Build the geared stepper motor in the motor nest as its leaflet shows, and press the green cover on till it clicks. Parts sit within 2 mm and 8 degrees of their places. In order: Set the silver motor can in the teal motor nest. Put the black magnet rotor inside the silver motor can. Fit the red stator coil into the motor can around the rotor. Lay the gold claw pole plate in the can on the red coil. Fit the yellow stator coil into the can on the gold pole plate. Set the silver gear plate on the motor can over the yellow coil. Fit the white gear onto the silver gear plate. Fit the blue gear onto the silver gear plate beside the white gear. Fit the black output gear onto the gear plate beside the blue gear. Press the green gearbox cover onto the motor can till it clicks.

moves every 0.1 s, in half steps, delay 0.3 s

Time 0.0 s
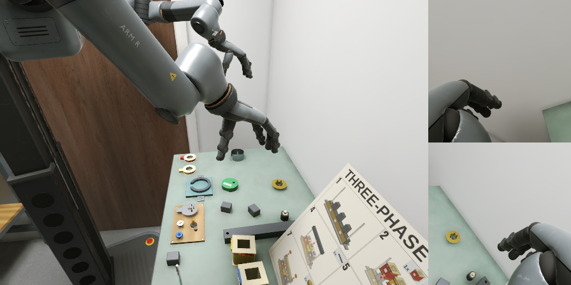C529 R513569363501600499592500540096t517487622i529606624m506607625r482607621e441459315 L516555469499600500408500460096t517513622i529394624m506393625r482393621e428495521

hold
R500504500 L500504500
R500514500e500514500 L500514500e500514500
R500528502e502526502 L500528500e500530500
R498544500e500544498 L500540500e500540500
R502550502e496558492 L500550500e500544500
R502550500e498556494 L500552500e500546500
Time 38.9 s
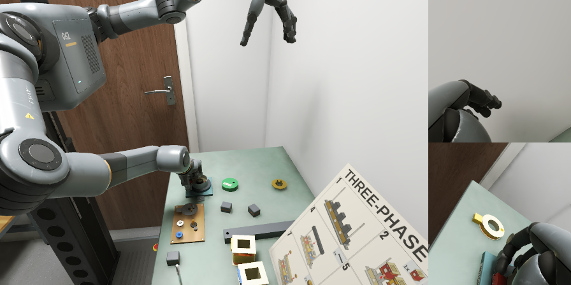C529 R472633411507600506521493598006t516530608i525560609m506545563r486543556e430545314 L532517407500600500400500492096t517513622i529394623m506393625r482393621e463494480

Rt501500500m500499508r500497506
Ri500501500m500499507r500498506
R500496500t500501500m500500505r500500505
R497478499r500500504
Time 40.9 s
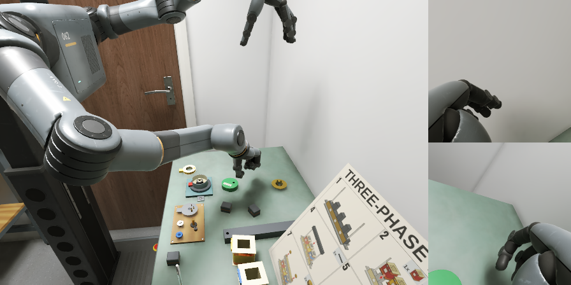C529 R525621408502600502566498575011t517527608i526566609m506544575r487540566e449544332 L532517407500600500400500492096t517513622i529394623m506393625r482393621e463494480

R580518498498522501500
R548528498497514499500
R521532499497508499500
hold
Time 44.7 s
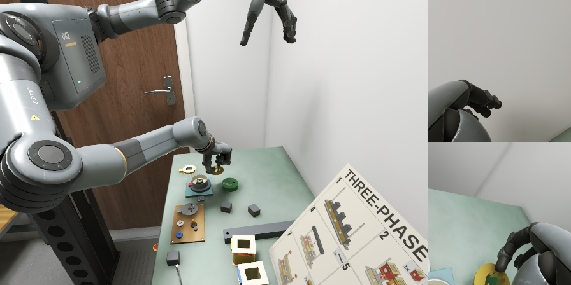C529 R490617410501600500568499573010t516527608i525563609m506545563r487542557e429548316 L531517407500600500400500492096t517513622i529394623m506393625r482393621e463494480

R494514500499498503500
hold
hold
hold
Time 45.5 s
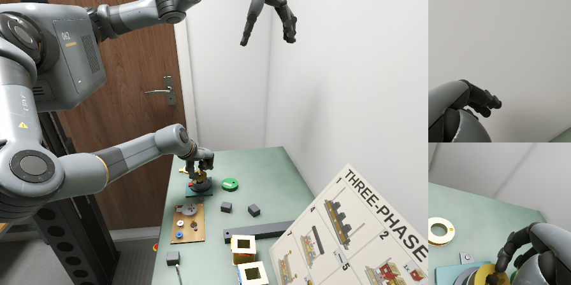C529 R481623410500600500565500576010t516527608i525563609m506545563r487542557e426550315 L532517407500600500400500492096t517513622i529394623m506393625r482393621e463494480

R498510501503506501500
R500510500
R500510500
R500510500
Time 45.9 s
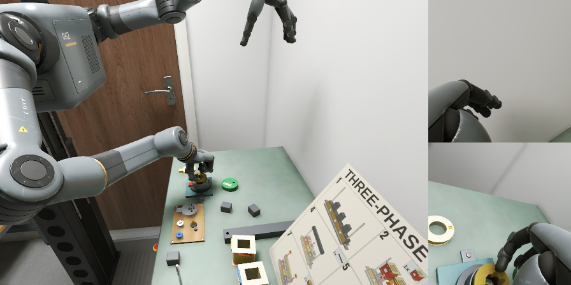C529 R481625410499600501569500572010t516527608i525563609m506545563r487542557e424552316 L532517407500600500400500492096t517513622i529394623m506393625r482393621e463494480

R500510500
R500512500
R500508500
hold
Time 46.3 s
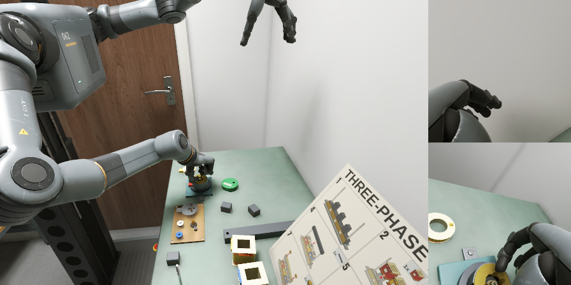C529 R481628410498600501569500572010t516527608i525563609m506545563r487542557e423553317 L532517407500600500400500492096t517513622i529394623m506393625r482393621e463494480

R500500500
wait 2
Rt501503499i500496499
Rt500501500i500499500
Rt500499500i500501500
Rt500498500i500502500
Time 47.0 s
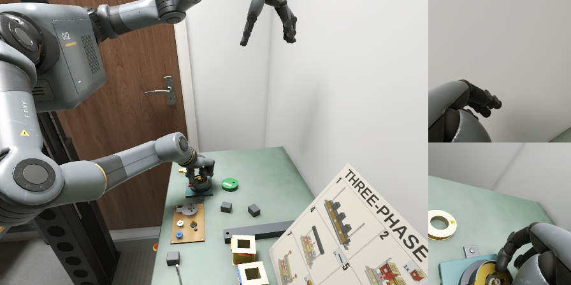C529 R481629410499600501569500572010t516527608i525563610m506545563r487542557e423554317 L532517407500600500400500492096t517513622i529394623m506393625r482393621e463494480

Rt500497500i500503500
Ri500505500m500499505r500499504
Rm500500506r500499505
Rt501500499i500502499m500500506r500499505
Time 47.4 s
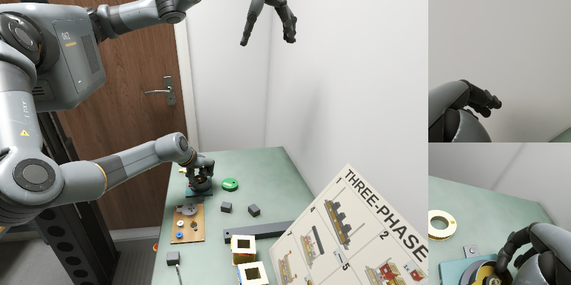C529 R481628410499600501569500572012t516526608i526564610m506545563r487542557e423554317 L532517407500600500400500492096t517513622i529394623m506393625r482393621e463494480

R499490503500498500500i500501499m500500505r500499504
R496474506500494500500t501500500m500499503
R485470518497486499500m500499503r500500503
R470482536497476499500m500500503
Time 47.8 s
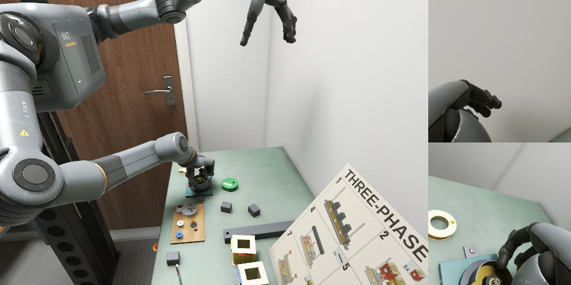C529 R481628410499600501569500572015t517524608i526568609m506544569r487541562e423553317 L531517407500600500400500492096t517513622i529394623m506393625r482393621e463494480

R460496550500468500500r500500502
R455504558500464500500
R453508561499464498500r500500501
R453508561499462498500
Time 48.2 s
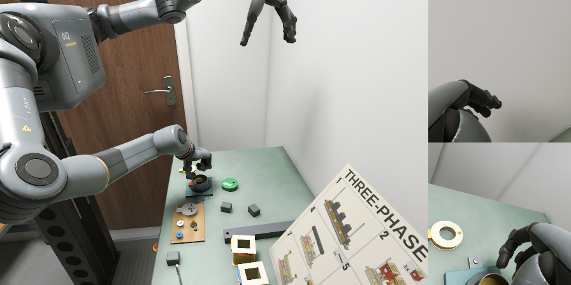C529 R477624416499600500558500581015t517524608i526568609m506544574r487540565e428551318 L532517407500600500400500492096t517513622i529394623m506393625r482393621e463494480

R455510558500462500500
R454514556500464500500
R464522544500470500500
R479530526500480500500
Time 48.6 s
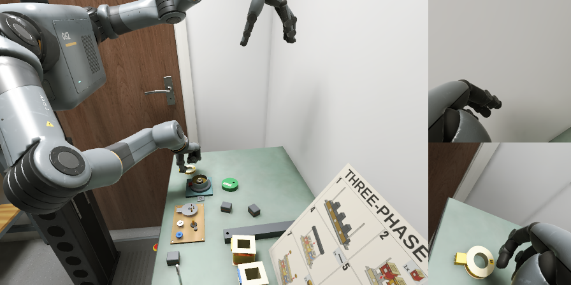C529 R467625429500600500533500594015t517524608i526568609m506544574r487540566e435553325 L532517407500600500400500492096t517513622i529394623m506393625r482393621e463494480

R493526511500490500500
R496512501
hold
hold
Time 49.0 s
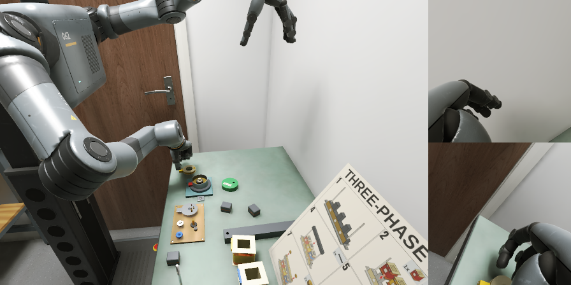C529 R460631437501600499514501599015t517524608i526568609m506544574r487540567e440554331 L532517407500600500400500492096t517513622i529394623m506393625r482393621e463494480

hold
R501514502500502500500t500501499
R499526503501504502500t500504499i500497499m500500499r500500499
R498530501t500501500i500499500m500500501r500500501
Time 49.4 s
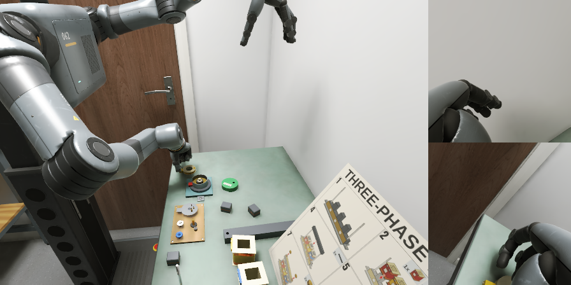C529 R460631437501600499514500599015t517524608i526568609m506544574r487540567e440554331 L531517407500600500400500492096t517513622i529394623m506393625r482393621e463494480

R500524500t500502500i500498500m500500499r500500499e498506507
R500514500t501504499i500496499m500500497r500500497e501502504
Rt500499500i500500501m500500501r500500501
Rt500501500i500498500m500500501r500500501
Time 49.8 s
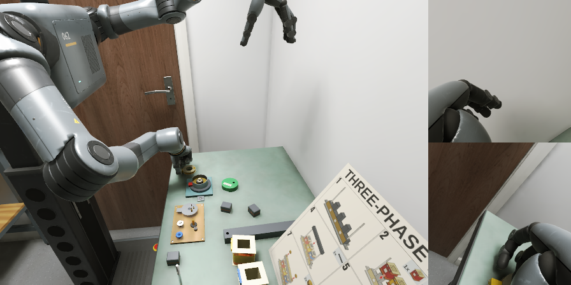C529 R460637437500600500515500599012t517526607i526567608m506544574r487540567e438557333 L532517407500600500400500492096t517513622i529394623m506393625r482393621e463494480

Rt499498501i500502501m500500502r500500502
Rt500501500i500498500
Rt500504500i500496500
hold
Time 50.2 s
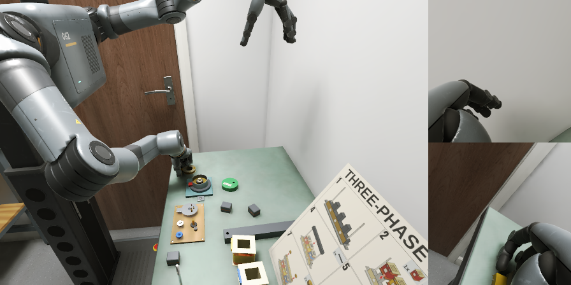C529 R460638437500600500515500599011t517527607i526565609m506544574r487540567e438557333 L532517407500600500400500492096t517513622i529394623m506393625r482393621e463494480

Ri500495500
Rt500502500i500496500
Rt500497500i500501500
Rt501502498i500497498m500500499r500500499
Rt501507497i499493496m500500497r500500497
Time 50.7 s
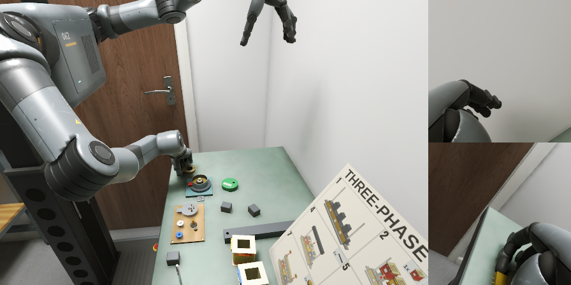C529 R460638437500600500515500599005t517531607i525560609m506544575r487540567e438557333 L532517407500600500400500492096t517513622i529394623m506393625r482393621e463494480

R500498500t501511496i499489495
R499478498m500500497r500500497
R504456492t501511496i499490495m500500497r500500497
R514444472500498500500t502511496i499489494m500500497r500500497
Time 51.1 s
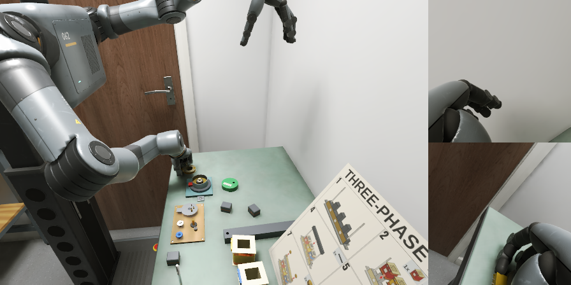C529 R460638437500600500515500599004t517531607i525559608m506544573r487540565e438557333 L532517407500600500400500492096t517513622i529394623m506393625r482393621e463494480

R523442445m500500497r500500497
R534450427501498502500m500500497r500500497
R537462417501496502500
R536474420m500500497r500501498
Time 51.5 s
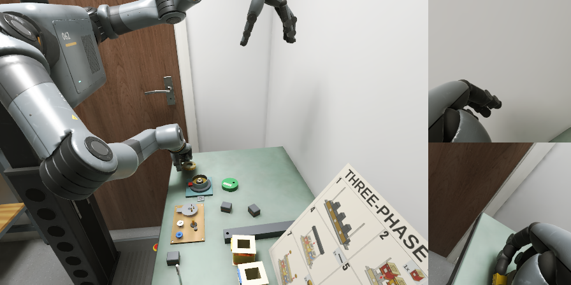C529 R463627431500600500515500599003t517532607i525558609m506544569r487540561e441548325 L532517407500600500400500492096t517513622i529394623m506393625r482393621e463494480

R531484432
R521502457
R510518480m500501498r500501499
R504516492500498500500
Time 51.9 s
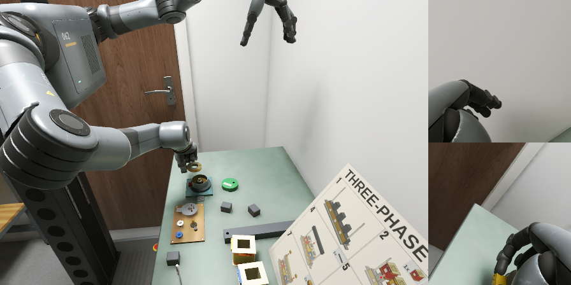C529 R470620415499600500513500599003t517532607i525558609m506544566r487541558e441532315 L532517407500600500400500492096t517513622i529394623m506393625r482393621e463494480

hold
hold
hold
R500502500502506506500
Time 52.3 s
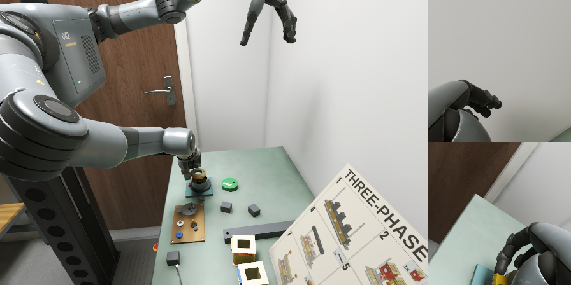C529 R472623411499600501512499599003t517532607i525558609m506545563r487542557e441531315 L532517407500600500400500492096t517513622i529394623m506393625r482393621e463494480

R501506497503512509500
R503508497503512508500
R502510499502508506500
hold
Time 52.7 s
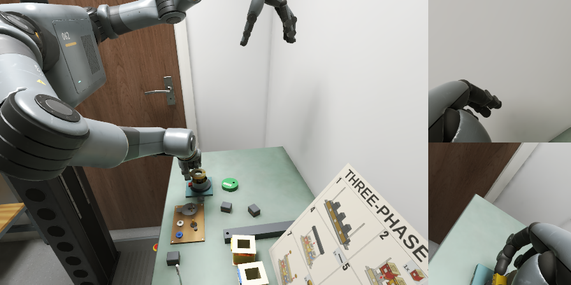C529 R472623411496600502515499599003t517532607i525558609m506545563r487542557e441531315 L531517407500600500400500492096t517513622i529394623m506393625r482393621e463494480

R498502501500502500500
hold
hold
hold
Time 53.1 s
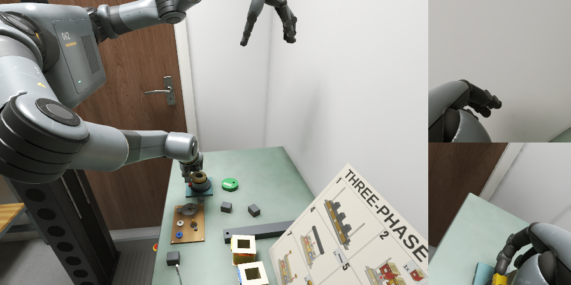C529 R472625411493600503520498598003t517532607i525558609m506545563r487542557e441533315 L532517407500600500400500492096t517513622i529394623m506393625r482393621e463494480

hold
R499502498
R499504498
R500506500
R503504501
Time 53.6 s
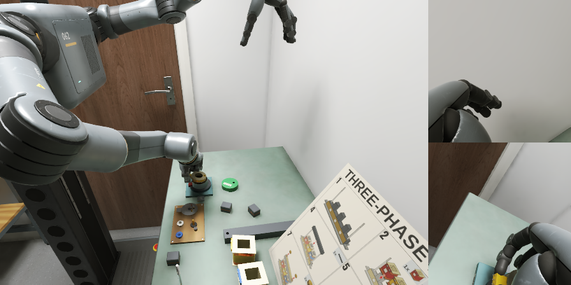C529 R472625411493600503521498598003t517532607i525558609m506545563r487542557e440533315 L532517407500600500400500492096t517513622i529394623m506393625r482393621e463494480

R504502501
R503504501500498494500
R498506501500500487500
R498506501501500485500
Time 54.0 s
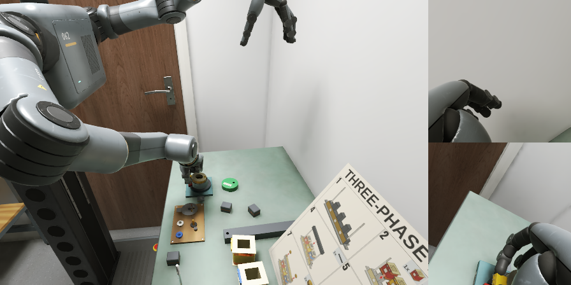C529 R472626411493600503521498598003t517532607i525558609m506545563r487542557e441533315 L532517407500600500400500492096t517513622i529394623m506393625r482393621e463494480

R496506499501500485500
R496506501502500487500
R496508501500500489500
R498508501
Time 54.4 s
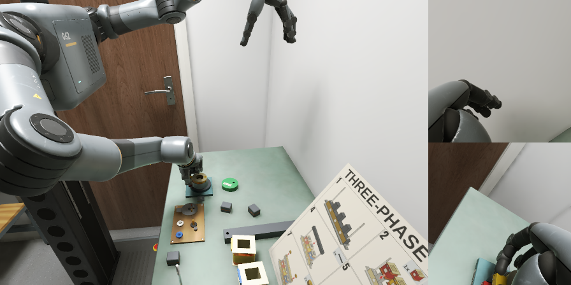C529 R472628411505600503520496598003t517532607i525558609m506545563r487542557e435538314 L531517407500600500400500492096t517513622i529394623m506393625r482393621e463494480

R500510500
R500512500502500499500
R498510501
R498506501
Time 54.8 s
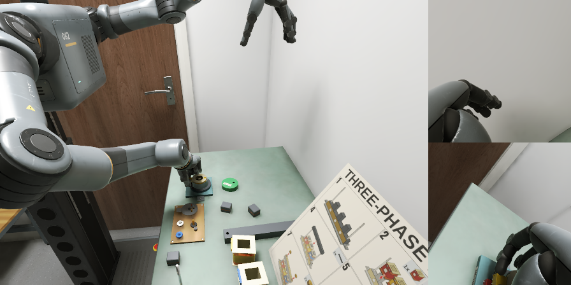C529 R472630411508600503520495598003t517532607i525558609m506545563r487542557e432541314 L532517407500600500400500492096t517513622i529394623m506393625r482393621e463494480

hold
hold
Rt502509497i499491495r500501499
Rt501503499i500496498
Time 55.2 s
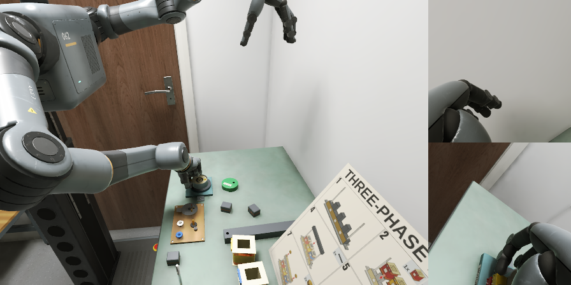C529 R472631411508600504520494598003t517532607i525558609m506545563r487542557e432542314 L532517407500600500400500492096t517513622i529394623m506393625r482393621e463494480

Rt500499500i500501500r500499500
Rr500499501
Rt500498500i500502500
Rt500498500i500502500
Rt500495501i500504500
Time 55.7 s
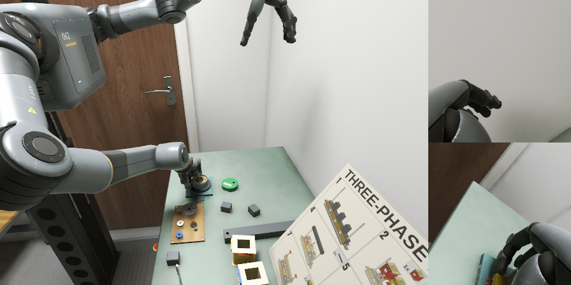C529 R472631411508600504520494598005t517530607i525559609m506545563r487542557e432542314 L532517407500600500400500492096t517513622i529394623m506393625r482393621e463494480

Rt500496500
Rt500499500i500504500m500499504r500499503
Rm500498507r500499505
R500498500t501501500m500499508r500499505
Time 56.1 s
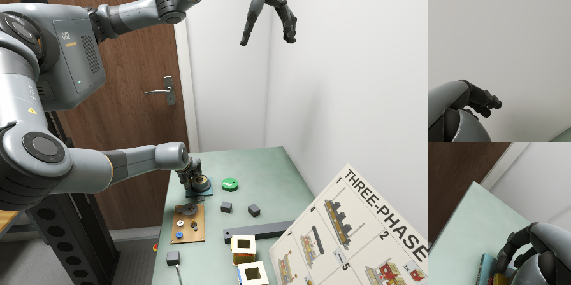C529 R472631411508600504520494598011t517526608i525563609m506545563r487542557e432542314 L532517407500600500400500492096t517513622i529394623m506393625r482393621e463494480

R500480500m500500506r500499506
R497460497m500501505
R492460477499498503500r500500503
R491470455498496505500m500500502
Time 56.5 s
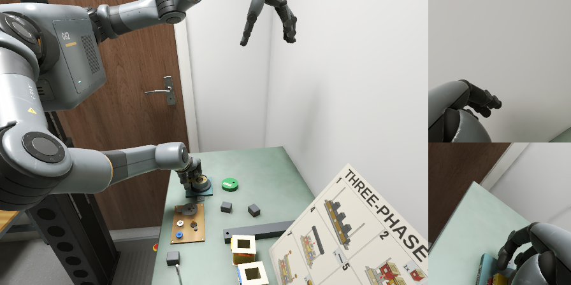C529 R472630411508600504520494598011t517527608i526565609m506543572r487540563e432541313 L532517407500600500400500492096t517513622i529394623m506393625r482393621e463494480

R486484429496494506500r500500501
R482496407494494508500
R482504405496494508500e506410481
R482510413496494508500e512420492
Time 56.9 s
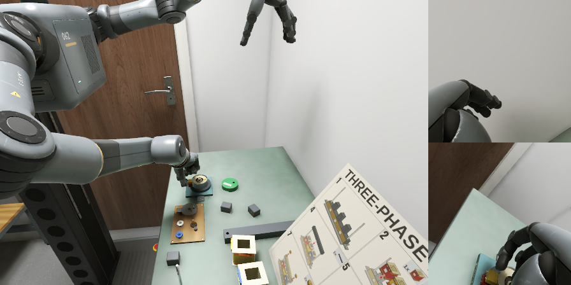C529 R469623398505600502516497599011t517527608i526566609m506544575r487540566e431529308 L532517407500600500400500492096t517513622i529394623m506393625r482393621e463494480

R490520440496494506500e513458502
R495528472
R497522492499498503500
hold
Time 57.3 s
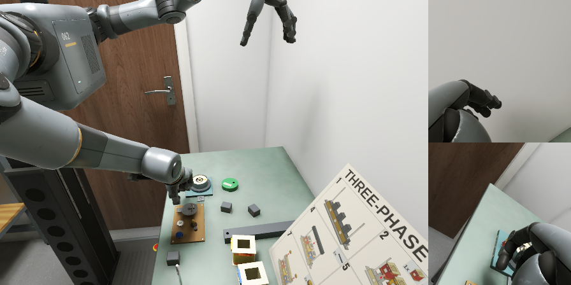C529 R466625383501600500513500599011t517527608i526566609m506544575r487540567e433514305 L531517407500600500400500492096t517513622i529394623m506393625r482393621e463494480

hold
hold
R499516503500502500500t500501500i500499500
R499532503
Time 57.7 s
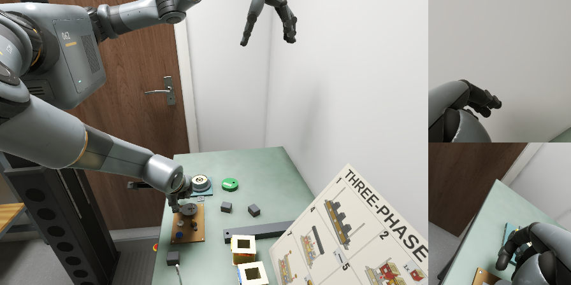C529 R466628382500600499512501599011t517527608i526566609m506544575r487540567e434515306 L532517407500600500400500492096t517513622i529394623m506393625r482393621e463494480

R500534500500502500500
R502526499
R500516500
hold
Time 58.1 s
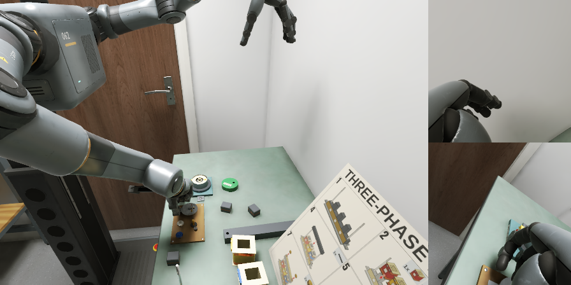C529 R466633382500600499513501599010t518528608i526565609m506544575r487540567e434519307 L532517407500600500400500492096t517513622i529394623m506393625r482393621e463494480

hold
hold
R500500500500504500500
R498500501500508500500
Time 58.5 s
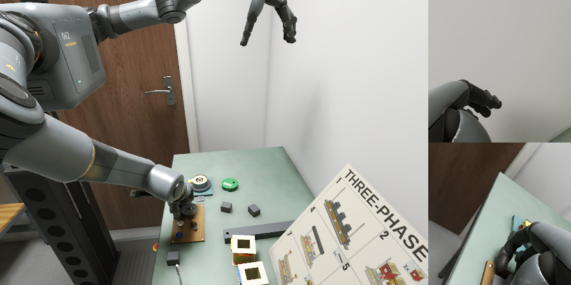C529 R466635382500600499513501599010t518528608i526565609m506544575r487540567e435521307 L532517407500600500400500492096t517513622i529394623m506393625r482393621e463494480

R498500501502508499500
R498498501502506499500
R501498502500504500500
R501500502
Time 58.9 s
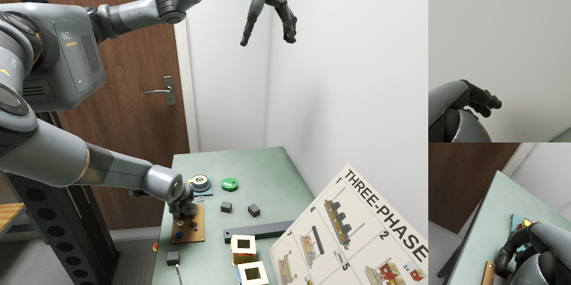C529 R465635382500600500518500598010t518528608i526565609m506544575r487540567e431523306 L532517407500600500400500492096t517513622i529394623m506393625r482393621e463494480

hold
hold
Rt500502500i500497500
Rt500504500i500495500
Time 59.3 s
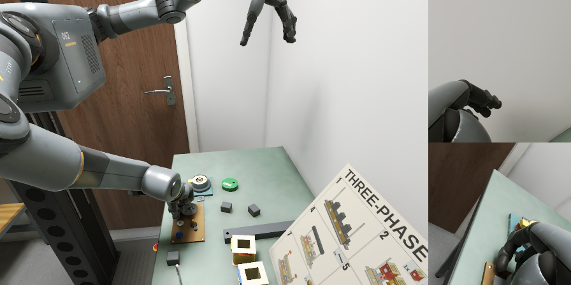C529 R465635382500600500519500598010t518528608i526565609m506544575r487540567e430524305 L532517407500600500400500492096t517513622i529394623m506393625r482393621e463494480

Ri500495500
Rt500503500i500495500
Ri500495500
Rt500500499i500497498
R500496500t500503498i499496497m500500498r500500498
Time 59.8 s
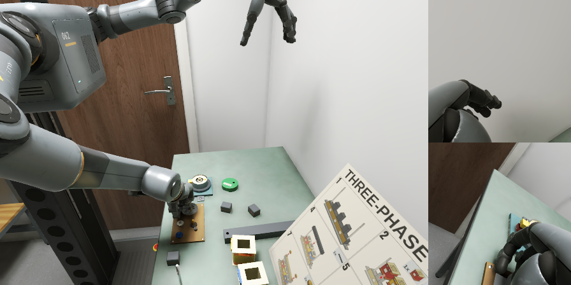C529 R465635382500600500519500598004t518531608i525560609m506544575r487540567e430524305 L531517407500600500400500492096t517513622i529394623m506393625r482393621e463494480

R501480502t501505498i500495497m500500497r500500497
R501464508t501506498i500495498m500500497
R507458533500498500500t501507498i499494498m500500497r500500497
R515462562501494502500t501508497i499493497m500500497
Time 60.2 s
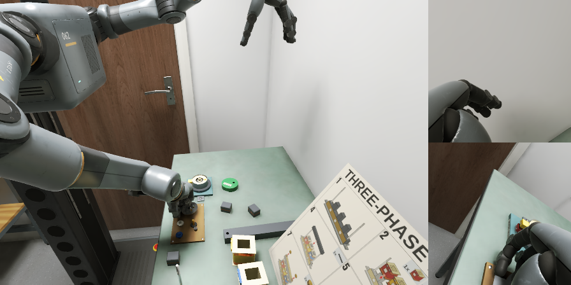C529 R465634382500600500519500598003t517531607i525557608m506544574r487540566e430523305 L532517407500600500400500492096t517513622i529394623m506393625r482393621e463494480

R521468584499494504500i499492496m500500497r500501498
R521472592499494504500t502509496r500501498
R522478588501494502500t502510496i499491495m500500498
R519488574501496502500
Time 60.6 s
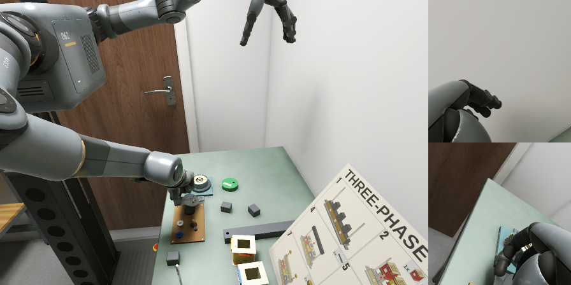C529 R468626392499600500517500599003t517531608i525557609m506544570r487540562e434523308 L531517407500600500400500492096t517513622i529394623m506393625r482393621e463494480

R511504549t502511495i499490494r500501499
R503518522500498500500
R500514506t502513494i499489493m500500499r500501498
hold
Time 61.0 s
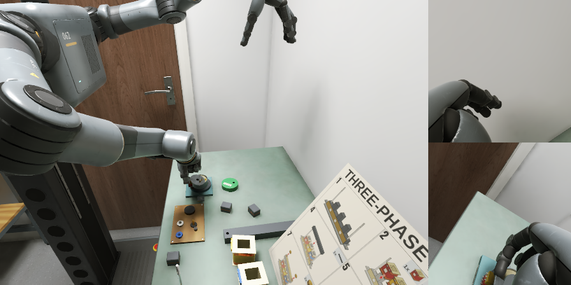C529 R472622410496600500513500599003t517531608i525557609m506544568r487541561e443530316 L532517407500600500400500492096t517513622i529394623m506393625r482393621e463494480

R500500500i499488493m500501498
Rt503514493i499487492r500500499
hold
R500500500501500491500t503516492i499486491m500500499r500500499
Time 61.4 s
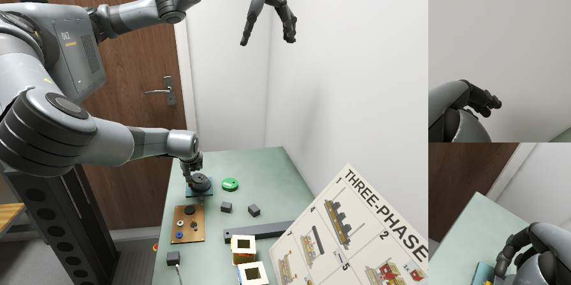C529 R472625411496600500513501599003t517531608i525557609m506544566r487542559e443531317 L531517407500600500400500492096t517513622i529394623m506393625r482393621e463494480

R499502498503500484500
R497506499503502484500
R497508499502502489500
R500506500
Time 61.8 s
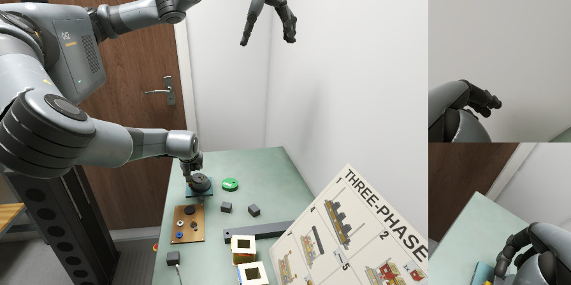C529 R473625411502600501513499599003t517531608i525557609m506545565r487542558e440533315 L532517407500600500400500492096t517513622i529394623m506393625r482393621e463494480

R501502502499500498500m500500499r500501499
hold
R500500500
hold
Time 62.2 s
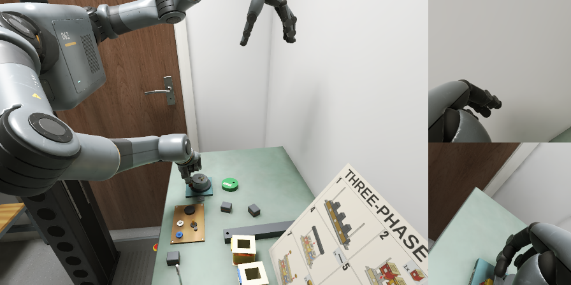C529 R472626411507600502514497599003t517531608i525557609m506545565r487542557e437537314 L531517407500600500400500492096t517513622i529394623m506393625r482393621e463494480

R502500499499498498500
R503502501
hold
hold
hold
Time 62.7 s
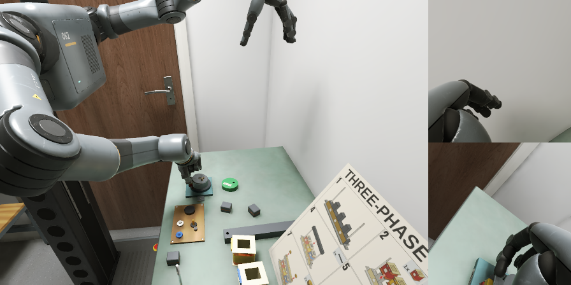C529 R473626411508600501513498599003t517531608i525557609m506545564r486543557e437537314 L531517407500600500400500492096t517513622i529394623m506393625r482393621e463494480

R503500501500498500500
hold
R503500501500498500500
hold
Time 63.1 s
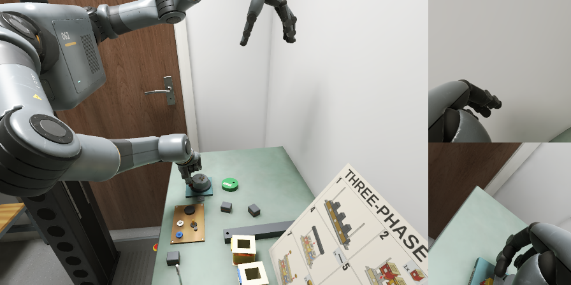C529 R473627411508600501512498599003t517531608i525557609m506545564r486543557e437537315 L531517407500600500400500492096t517513622i529394623m506393625r482393621e463494480

hold
hold
R504500501499498503500
R505502502
hold
